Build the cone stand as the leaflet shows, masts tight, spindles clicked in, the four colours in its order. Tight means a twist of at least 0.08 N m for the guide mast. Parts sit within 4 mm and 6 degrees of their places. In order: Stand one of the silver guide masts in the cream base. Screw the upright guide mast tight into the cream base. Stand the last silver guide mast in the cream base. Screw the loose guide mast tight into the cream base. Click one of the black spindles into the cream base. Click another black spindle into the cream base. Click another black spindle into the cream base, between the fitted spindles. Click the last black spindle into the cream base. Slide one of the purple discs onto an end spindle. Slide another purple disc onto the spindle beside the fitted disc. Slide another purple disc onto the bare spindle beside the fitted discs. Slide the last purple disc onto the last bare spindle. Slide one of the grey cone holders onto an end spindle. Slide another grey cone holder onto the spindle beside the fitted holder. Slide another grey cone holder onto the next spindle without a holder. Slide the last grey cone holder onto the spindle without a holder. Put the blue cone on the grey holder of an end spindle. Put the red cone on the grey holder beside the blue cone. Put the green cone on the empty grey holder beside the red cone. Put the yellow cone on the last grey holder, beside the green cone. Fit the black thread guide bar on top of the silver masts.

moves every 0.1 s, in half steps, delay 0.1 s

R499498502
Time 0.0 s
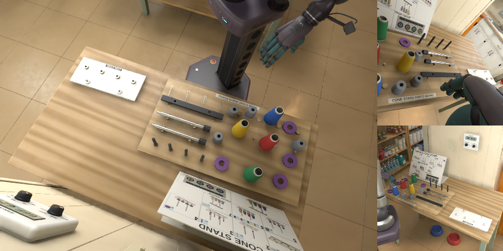C570 R585653375500600500414500450096t515488623i521606624m504606625r487607622l472604602e558552444

B502501505
B507503518
B513507536
B519510552
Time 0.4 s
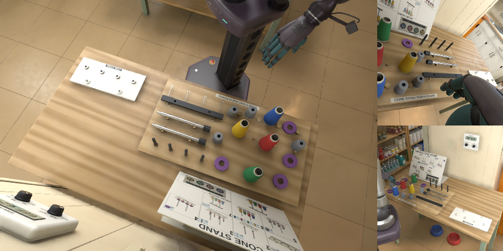C570 R589653374500600500416500445096t515488623i521606624m504606625r487607622l472604602e558552442

B523513562
R497500501 B525513567
B525513566
B522511559
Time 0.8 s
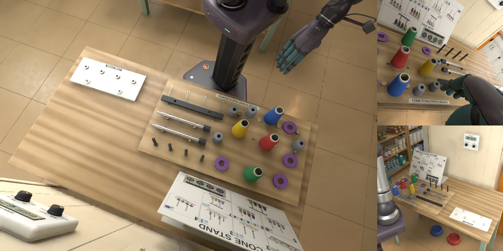C570 R601653369500600500428500431096t515488623i521606624m504606625r487607622l472604602e558552431

B517509547
B511506531
hold
hold
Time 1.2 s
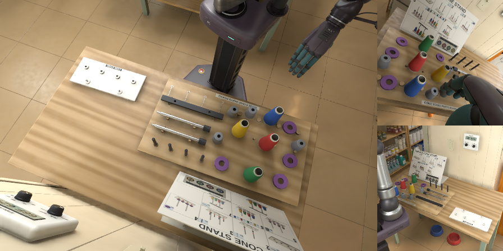C570 R608653368500600500435500424096t515488623i521606624m504606625r487607622l472604602e559552426

hold
hold
hold
R496500500t500501500i500499500m500499500r500499500l500499500
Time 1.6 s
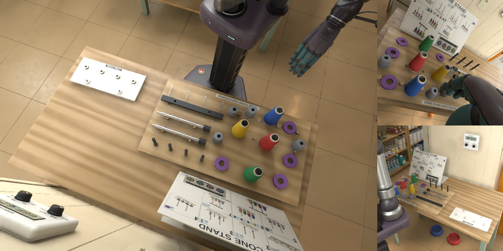C570 R608653369500600500435500424096t515488623i521606624m504606625r487607622l472604602e559552426

R486502497t500512501i500488501m500488500r500488500l500491505
R472506490t500512501i500486501l500492504
R448512479498498499500t500514501i500487500m500488500r500489500
R425518467499494497500t500513500i500488500m500488500r500488500l501489503
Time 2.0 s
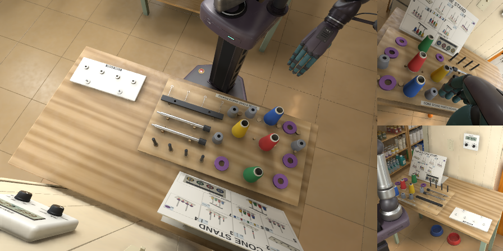C570 R605654367500600500435500424077t515501624i521591625m504594625r488594622l472594607e558552427

R399526456497492496500t500512500i500488500m500488500r500488500l500487502
R380530448497490496500t500512500i500488500m500488500r500489500l500488501
R371534445497490496500t500511500i500488500m500488500r500488500l500493499
R365534442497488496500t500510500i500495500m500488500r500488500l500492499
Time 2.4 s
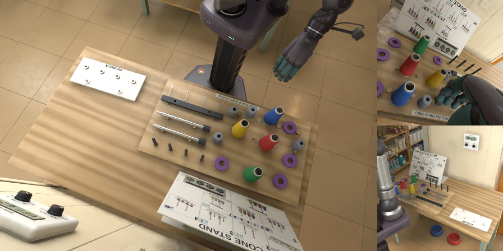C570 R588659359502600499439501421047t515516625i521576625m504578625r488579622l473579610e553550431

R364534441496488495500t500507500i500495500m500495500r500495500l500497500
R364534441497486494500t500502500i500497500m500496500r500496500l500496500
R364534441495486493500t500501500i500498500
R364534441495486493500t501511498i500494499m500495499
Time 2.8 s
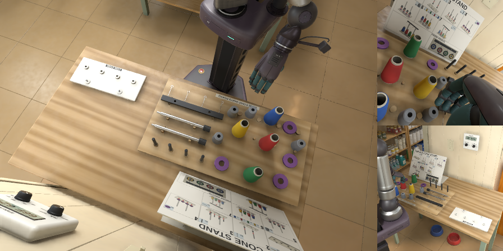C570 R567665349505600498445501417035t515522625i521571625m504571625r488572622l473574609e550550431

R363536443494486494500t500505499i500497499m500498499
R364536441496484495500t500499500i500501500m500501500
R364536441496484495500i500503501
R364534441497484494500
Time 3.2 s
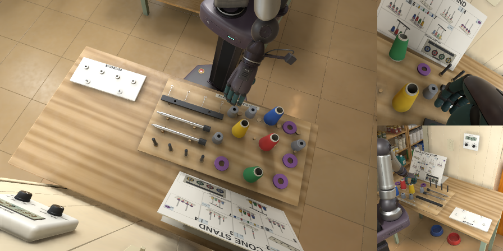C570 R546671339509600497452501412031t515525624i521570625m504570625r488571622l473573609e547551424

R364536441495486493500
R362536440494486494500e463532415
R364540441494488494500e462540410
R365544442496488495500
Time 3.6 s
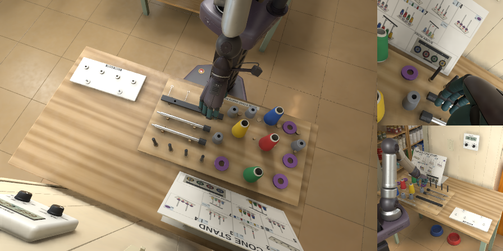C570 R525677330513599495459501409032t515524624i521570626m504571625r488571622l473573609e541556411

R371552445496488495500
R376560448497490496500
R395568456497490496500
R417572465496492498500
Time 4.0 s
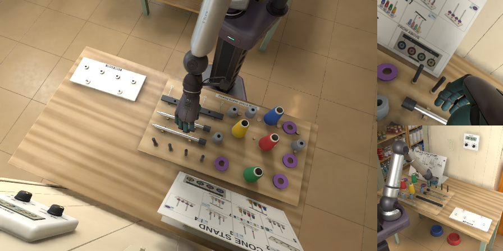C570 R505687321516599495465501406033t515524624i521570626m504571625r488571622l473573609e531565396

R449566477
R472552490
R488532496
hold
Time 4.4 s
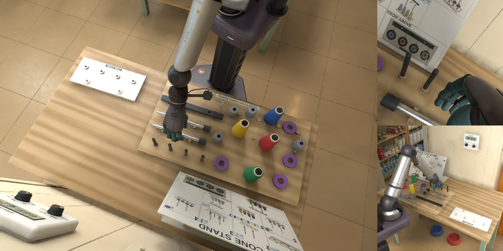C570 R499696318516599495468500405033t515524624i521570626m504571625r488571622l473573609e525573389

hold
hold
R501500503
hold
hold
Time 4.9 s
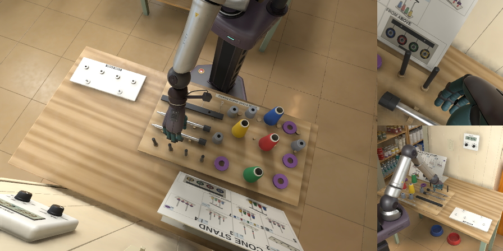C570 R499697317516599494467500405033t515524624i521570626m504571625r488571622l473573609e525573388

R502508505
R503518506
R503532506501498498500
R502542505t500505500i500494500m500495500r500494500l500496500
R500542504
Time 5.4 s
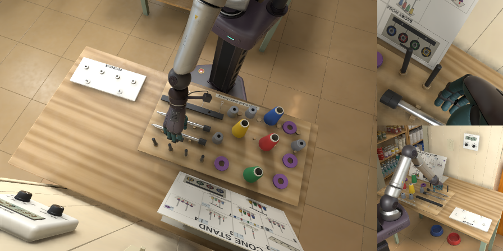C570 R499700318517598495468500405032t515524624i521570626m504571625r488571622l473573609e524576386

R500536504i500494500m500495500r500494500l500495500
R499522502t500504500i500494500m500495500r500494500l500495500
R499510502497502501500i500494500m500495500r500494500l500495500
Rt500503500i500494500m500495500r500494500l500495500
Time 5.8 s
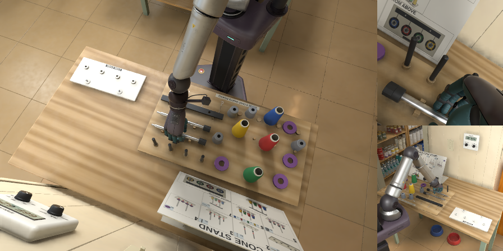C570 R499706318517598495468501405019t515530624i521562626m504564625r488562622l473567609e524579383

R501500503500500500500t500504500i500493499m500495500r500494500l500495500
R500500504500498500500i500499499m500495500r500494500l500495500
Rt500504500m500495500r500500499l500495500
Rt500502499i500496499m500499499r500497499l500493500
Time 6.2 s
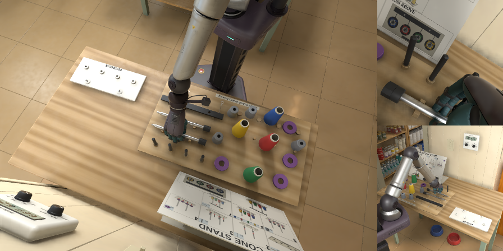C570 R499706318517598494468500405012t515533624i521559626m504558626r487557623l472560609e524579383

Rt500507497i500492498m500498498
Rt501512496i499489497m500497498r501496499
Rt501515495i499489496m500496498r501496498
R502498505
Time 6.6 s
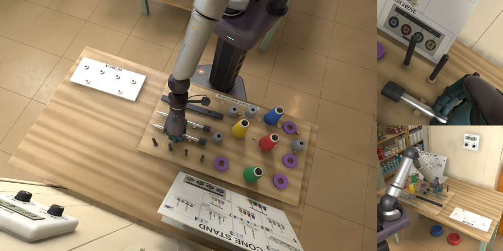C570 R499706318517598494469500405009t515534624i521558626m504558625r488557622l472556610e524579382

hold
R500492504r500497499l501497499
R499478502e504488509
R494458503501500503500
R486432509501498507500
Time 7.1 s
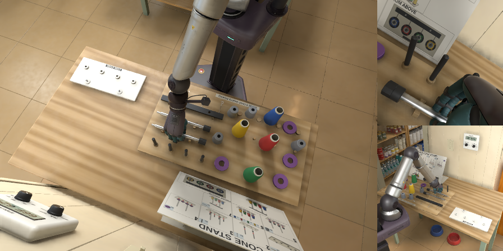C570 R499705318517598495469500405009t515534624i521557625m504557625r487557622l472555610e524578384

R466418521501494516500
R440414541500490525500
R415424559500488534500
R398436568501486541500
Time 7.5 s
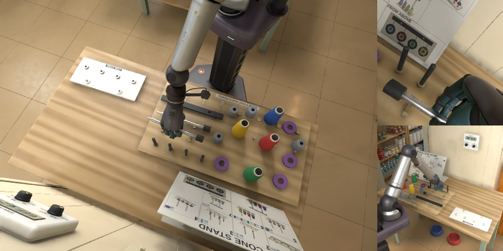C570 R493693321508600495472498404009t516534624i521558625m504557625r487555622l473554609e526570392

R391452574501484546500
R392462572502482548500
R395472571502482548500
R398476568502482548500e517504489
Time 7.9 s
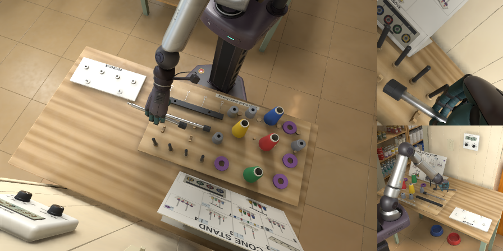C570 R475685332484599495482492402009t516534624i521558625m504557625r487555622l473554609e527566397

R401482568502482548500
R405482565501482550500
R407484564502482551500
R406484563502482551500
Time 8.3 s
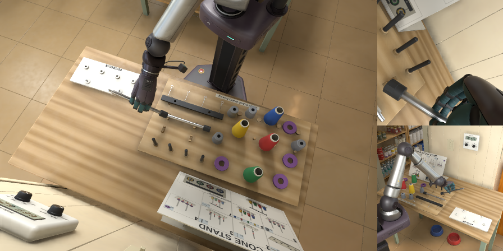C570 R458682342459591493494490401009t516534624i521558625m504557625r487555622l473554609e529568393

R407486564502482551500
R407488564501482550500
R405488565501482550500
R405488565501482550500t499515495e457552461
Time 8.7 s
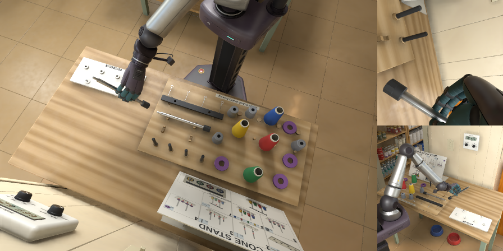C570 R443679351437577488507490401009t516534624i521558625m504557625r487555622l473554609e525573388

R401486568501482550500e446558465
R401486568501482550500
R395488571501482550500
R390490575501482550500
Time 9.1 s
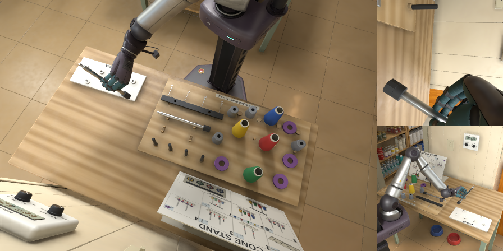C570 R426677361420557481519494402009t516534624i521558625m504557625r487555622l473554609e516582383

R384492579502482548500
R378494580502484548500
R382498578502486544500
R392506572501488537500
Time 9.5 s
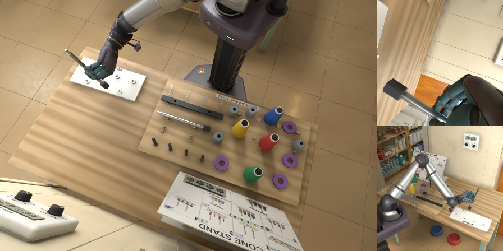C570 R407675372410535473529502404009t516534624i521558625m504557625r487555622l473554609e499595385

R415516559499490527500
R442524542500492518500
R467522523499496511500
R485514510
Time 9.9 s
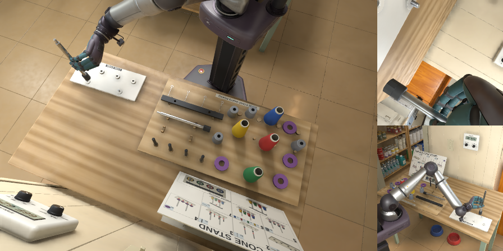C570 R393677381408521468534506406009t516534624i521558625m504557625r487555622l473554609e488604389

hold
hold
hold
hold
